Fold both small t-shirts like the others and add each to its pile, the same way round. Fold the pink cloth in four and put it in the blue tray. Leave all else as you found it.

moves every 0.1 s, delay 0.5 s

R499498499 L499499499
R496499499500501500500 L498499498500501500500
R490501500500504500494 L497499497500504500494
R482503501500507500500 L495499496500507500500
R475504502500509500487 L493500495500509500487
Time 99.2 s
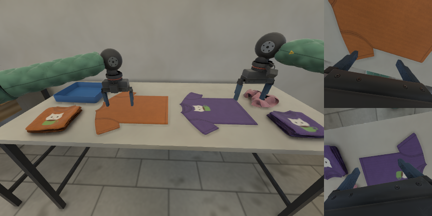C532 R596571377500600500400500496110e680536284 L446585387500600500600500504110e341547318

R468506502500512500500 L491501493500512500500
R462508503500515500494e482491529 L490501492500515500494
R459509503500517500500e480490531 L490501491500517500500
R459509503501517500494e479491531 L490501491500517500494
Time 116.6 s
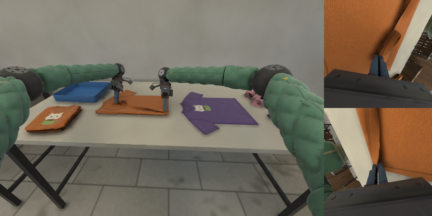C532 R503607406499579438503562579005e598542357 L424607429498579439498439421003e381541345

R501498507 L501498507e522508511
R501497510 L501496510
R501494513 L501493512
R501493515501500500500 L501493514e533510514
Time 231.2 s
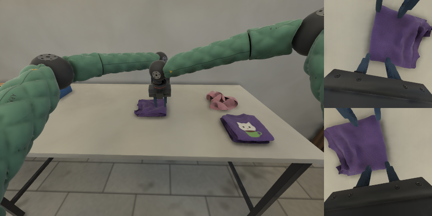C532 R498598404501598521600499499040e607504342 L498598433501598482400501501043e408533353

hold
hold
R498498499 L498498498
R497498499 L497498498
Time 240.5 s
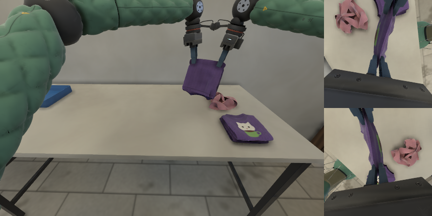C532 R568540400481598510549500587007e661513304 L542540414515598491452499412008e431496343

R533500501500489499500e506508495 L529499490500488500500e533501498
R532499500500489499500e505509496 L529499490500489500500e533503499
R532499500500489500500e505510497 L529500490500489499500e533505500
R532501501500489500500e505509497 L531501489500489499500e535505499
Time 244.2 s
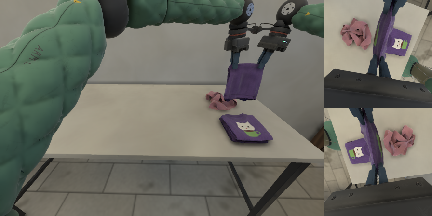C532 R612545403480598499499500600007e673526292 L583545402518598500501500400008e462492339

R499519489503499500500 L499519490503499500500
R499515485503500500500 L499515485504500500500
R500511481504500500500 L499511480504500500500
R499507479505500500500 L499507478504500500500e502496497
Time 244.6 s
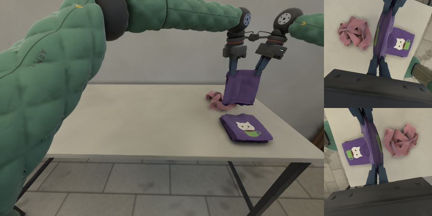C532 R612552403479598499499501600007e674529291 L583552402518598500501500400008e462494340

R499505477504500500500 L499506478504500500500e503493495
R499506477505500500500 L499506478505499500500
R499508478506500500500 L499507478505499500500
R499509479506499500500 L499508478506500500500
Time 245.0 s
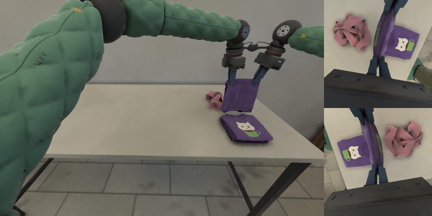C532 R612563398479598504499496600007e679535283 L583563397517598505501504400008e458493340

R499509480506499500500 L499509479506500500500e507492494
R499509480506500500500 L499510480506500500500e509491492
R500510480506500500500 L499510480507500500500
R500511480507500500500 L499511480508500500500
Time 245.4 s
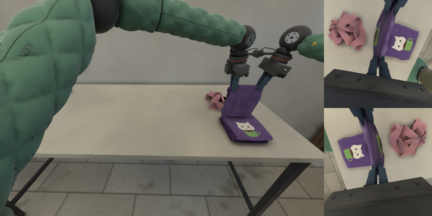C532 R612566390479597510499489599007e683539276 L583566390517598511501511401008e457488338

R499511480508500500500 L499511481507500500500
R499511480507500500500 L499512481507500500500
R499511482507500500500 L499512481507500500500e518490488
R499512482507499500500 L499512482507499500500
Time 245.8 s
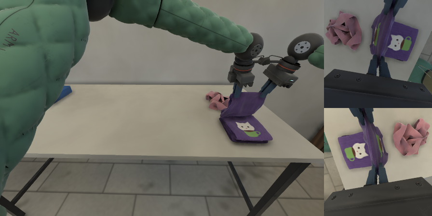C532 R612571380479596520499479598007e688547262 L583571380517596521501521402008e457480332

R499513481507499500500 L499512482507499500500
R499513482506500500500 L499513482507500501500
R499513483506500500500 L499514482506500501500
R499512483507500501500 L499513482506500500500e518500494
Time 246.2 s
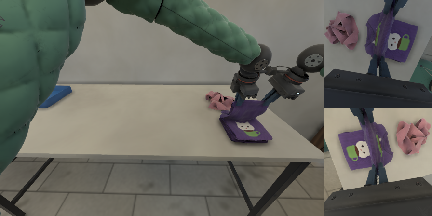C532 R612577372479593531499469595007e691553251 L583577372517593531501531405008e461473326

R499514482507500501500 L498514483507500500500e513506502
R499514482506500500500e500517473 L498515483507500500500e511512507
R500515483506500500500 L499515483506500500500e510516510
R500515484507500500500 L500515484506500500500e509518513
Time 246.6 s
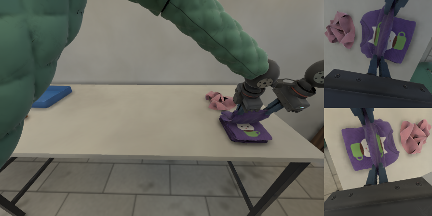C532 R612583365479590539499460592007e692558242 L583583365517590540501540408008e466469321

R499513486506500500500 L500512486506500500500e507520516
R499510489504500500500 L499511488505500500500e505521517
R499507492503500500500 L499508491503500500500e504520515
R499505494 L499505494502500500500e503516512
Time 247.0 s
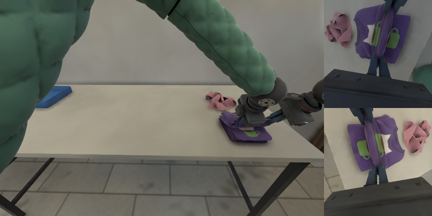C532 R612590358478585548499451587007e693566227 L583590358516586549501550413008e471470320

R499502496501500500500 L499502496e504511507
L499499498501500500500e504506504
Le504505503
hold
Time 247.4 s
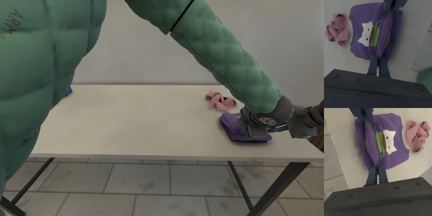C532 R613596353478581554499444583007e692570218 L583596352516582555501556417008e472477326

R499498499
hold
L499499499
hold
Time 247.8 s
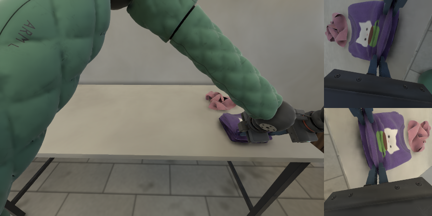C532 R613598351478580556499443582007e692571216 L583597351516581557501557418008e472478327

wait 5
R499498499500500499511 L499499499500500500510
hold
hold
hold
R499498499501500500512 L499498499500500499512
R499497499 L499497499
R499497499500500500506 L499496499500500500506
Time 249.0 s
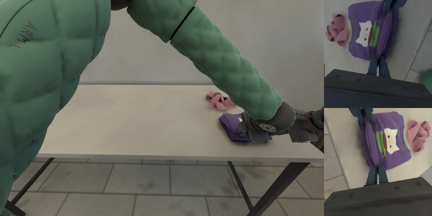C532 R613597351479581555499443582018e692571217 L583598351516581557500557418017e472478328

R499497498 L499497498
R500496496 L499497497
R500493494 L499493494
R499489493 L499489492
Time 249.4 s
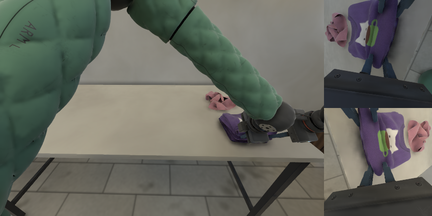C532 R613597351479580556499443582030e691571216 L583597351517581557501557418030e472478328

R499486494499500500500 L499486494499500500500
R499483496498500499500 L499483496498499501500e498498499
R498478497496500498500 L499478497496499501500e496497499
R498472498494500498503 L498472498494499501503e489497501
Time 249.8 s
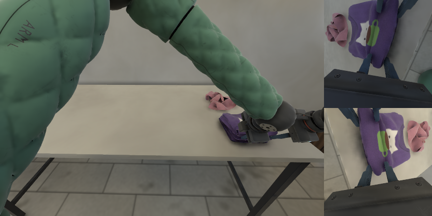C532 R613596350479580556499443582036e691571215 L583597350517581557501557418036e471477327

R498470505492500497500 L489469500492499502500
R498473512490500496503 L479470503490499502503
R496480519491500496500 L468477506490498502500
R496488524493500497500 L460485507493498502500e463503509
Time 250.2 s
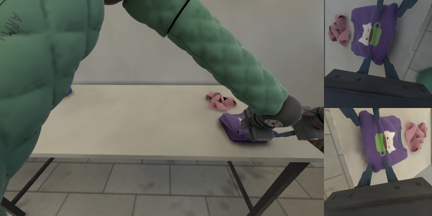C532 R613590349480582554499445583036e692570217 L583590348515582555501555417036e468475326

R497491525494500498500 L458489507495499502500e462502506
R497492524495501498500 L457490507495499501503e461504506
R497493525496501498500 L457492507495499501500e461506506
R496494526496500498503 L456493507495499501500e461507505
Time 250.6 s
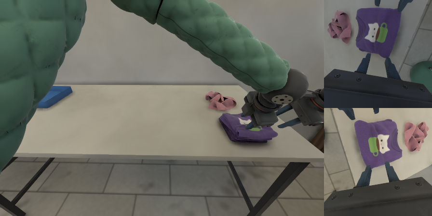C532 R612579352483589543496456590040e693561233 L577578349513589544501544410042e453474329

R496495526496500498500 L456495507495499502500e462508504
R496495525496500498505 L456494508496499502504e461509503
R497496525496500498500 L456495506496500501500e461510502
R496497525496500498500 L456496506495500501500e461510500
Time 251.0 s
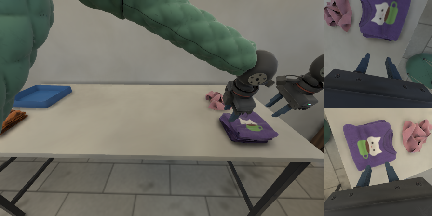C532 R611576363487593535496464593040e691554249 L559574353510593536502536407045e434473330

R496497524496500498500 L455497506495499501500e462511499
R496498523496500499500 L456498506496499501503e463513498
R496498523497500499500e489488528 L457498506496499501500e464512497
R495499523497500498500e488487528 L455498506497499501500e463512495
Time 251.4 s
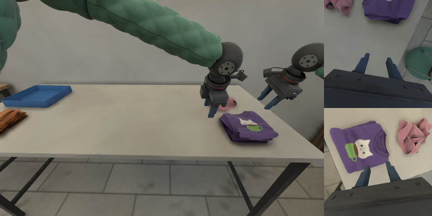C532 R610574375489595528495471596045e689547262 L540572356508595530502530405049e415475329

R494498523497501498500 L454498506497499501500e463513493
R493499522498501499500 L455499505497500501500e465514493
R494500522498500499500 L455499505497500501500e465515492
R494500521497500499503 L456499505497499501503e467514490
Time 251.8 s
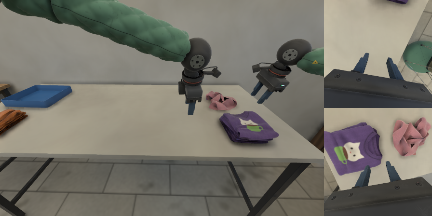C532 R609574386491597522494478597045e685542274 L521571359506597523503523403052e396479326

R493500521497500499500 L456499504497499501500e468514489
R493500521498500498500 L456499504497500501500e468514488
R492500520498500498500 L455499504497500501500e469515488
R491501520498500499500 L455499504497499501500e469516487
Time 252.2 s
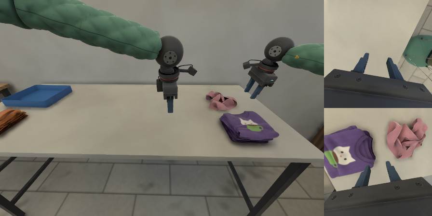C532 R607574397493598518494482598045e680538284 L502571362505598518503518402052e378484320

R491501520498500499500 L455499505498499501500e471516486
R492502520497500499500 L456500505498499501503e473516486
R492502520497500499500 L455499504497499501500e473516485
R491501520498500499500 L456500504497500501500e475515485
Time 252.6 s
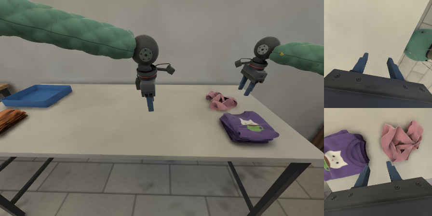C532 R605575405495599514494486599048e676535292 L485571364504599514504514401055e366487315

R491502519498500499500 L455500504498500501500e476516484
R491503518498500499500 L456500503498500501500e478516484
R491504519498500499500 L455500503497499501500e478517484
R491504519498500499503 L455501504497499501500e480516485
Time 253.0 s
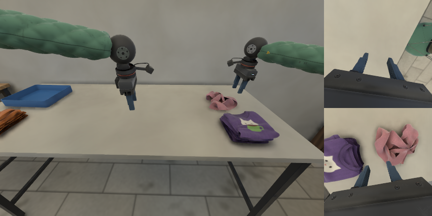C532 R601577416496600509494491599048e668532304 L463572366503599510505510401058e348495304

R490504519498500498500 L456501504498500501500e481516485
R491504518498500498500 L457500503498500501503e484515486
R492503515 L462501502498499501500e487513489
R494503512499500500500 L469500501498499501500e491511493
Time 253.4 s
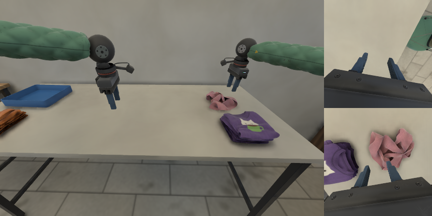C532 R598578423497600505494494600048e663531311 L446572368502600506505506400058e340500297

R496502508499500500500 L478499501e495508497
R497501506 L486499501e498505500
L493499500
hold
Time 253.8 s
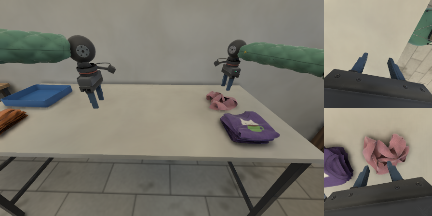C532 R594581432499600502494498600051e656530319 L427573370501600502505502400058e330507287

hold
hold
hold
hold
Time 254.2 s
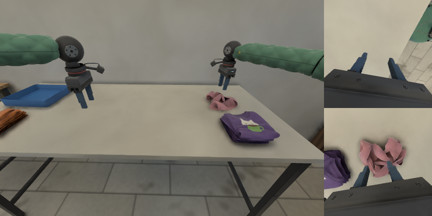C532 R592583437500600500494500600051e652531324 L416574371500600500506500400061e326511282

R501499499
L501499499
hold
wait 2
R497499501
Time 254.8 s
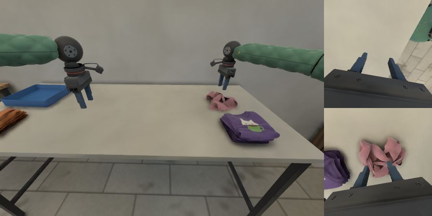C532 R592583437500600500494500600051e652531324 L416574371500600500506500400061e326511282

R494500504
R491502507
R488504509500500499503
R485506511
R483507513500500500505
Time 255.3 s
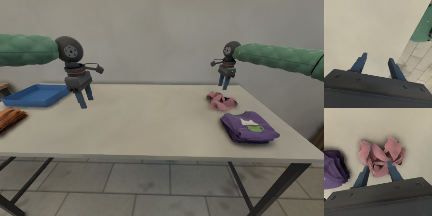C532 R592583437499600500494500600051e651531324 L416574371500600500506500400061e326511282

R482508514 L500498499
R483510514500500500503
R485514511
R488516509
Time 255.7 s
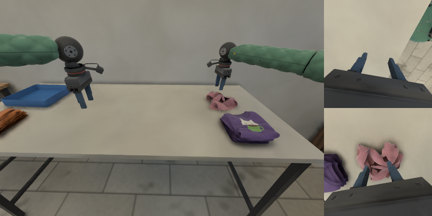C532 R588585441500600500494500600051e648531327 L416574371500600500506500400061e326511282

R493519505
R498523501
R500523499e494512506
R500523499e493511507
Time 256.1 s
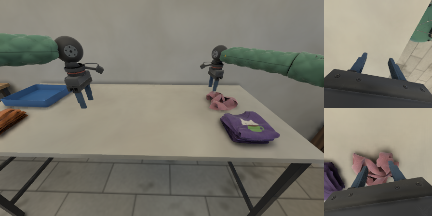C532 R580591448500600499494501600059e639533335 L416574371500600500506500400061e326511282

R500520499
R500516499
R501512499
R501508499
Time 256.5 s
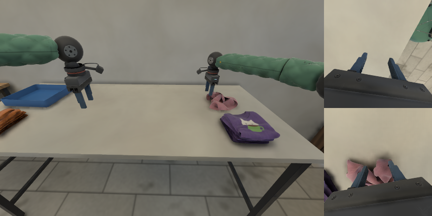C532 R578601449500600500494500600059e638537337 L416574371500600500506500400061e326511282

R500503499
R500500499
hold
hold
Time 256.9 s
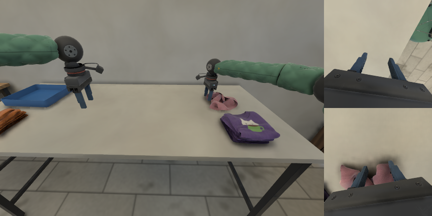C532 R578609449500600500494500600059e638540337 L416574371500600500506500400061e326511282

hold
R500498499500500500491
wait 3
R501499499500500500490
hold
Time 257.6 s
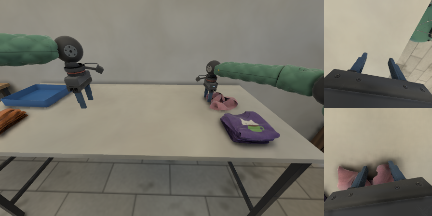C532 R578610449500600500494500600059e638541338 L416574371500600500506500400061e326511282

R500499499500500500490
hold
R500498499501500500490
hold
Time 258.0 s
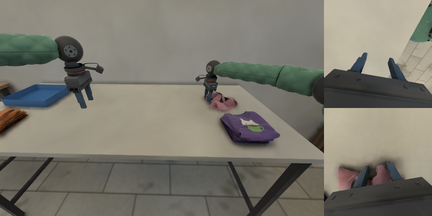C532 R578610449500600500494500600040e638541338 L416574371500600500506500400061e326511282

hold
hold
R501499499500500500490
hold
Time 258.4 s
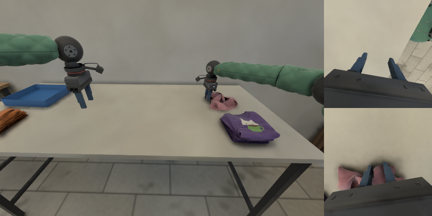C532 R578610449500600500494500600020e638541338 L416574371500600500506500400061e326511282

R500499499500500500494
R500498499500500500494
hold
hold
